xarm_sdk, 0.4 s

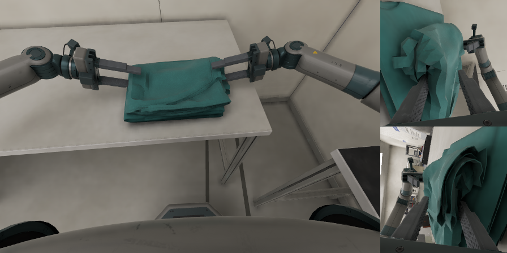R 604 -118 89, -3 98 -22, 6 -22 -97, 56. L 576 154 102, 7 -95 -31, -8 -32 95, 56. Base. Head -3 57. Camera 124 -3 493, 54 -3 -84, -5 -100 0
right.set_servo_cartesian([603.6, -118.4, 89.4, -102.6, -2.8, 2.4])
right.set_gripper_position(375)
left.set_servo_cartesian([575.5, 153.6, 102.5, 108.3, -5.5, 2.4])
left.set_gripper_position(369)
base.move(0.0, 0.0, 0.0)
head.move(-2.8, 57.3)

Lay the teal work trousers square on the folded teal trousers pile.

right.set_servo_cartesian([601.8, -115.2, 90.5, -102.6, -2.9, 2.5])
left.set_servo_cartesian([576.1, 155.8, 96.5, 108.3, -5.5, 2.4])
left.set_gripper_position(238)
head.move(-3.0, 57.2)
